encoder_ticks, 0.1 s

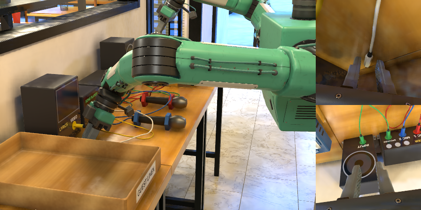R joints 3 98 19 120 87 -83 45, 499 -487 253, 48 -10 -87, 21 98 1, 25. L joints 100 20 -115 94 -113 75 -71, 678 98 19, 44 24 -86, -47 88 0, 25. Torso joints 448. Base. Camera 397 1293 541, 5 -95 -31, -100 -5 0
2081,3159,2260,3414,3040,1106,2555,25,3185,2272,741,3115,767,2907,1235,25,448,0,0,2048

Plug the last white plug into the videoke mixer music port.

2081,3159,2261,3414,3040,1106,2555,25,3180,2270,738,3113,761,2903,1238,25,448,0,0,2048
